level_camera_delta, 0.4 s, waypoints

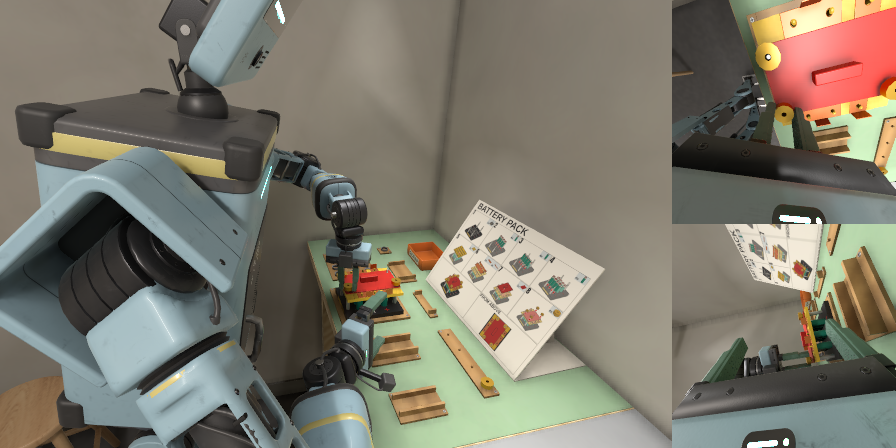R 95 504 634, 54 0 84, 1 100 -1, 110. L 32 535 817, 0 100 0, 97 0 -25, 24. Base. Camera 633, 0 40 92, 100 0 0

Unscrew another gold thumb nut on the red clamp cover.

R500500500 L501500501500521499510 B500500500
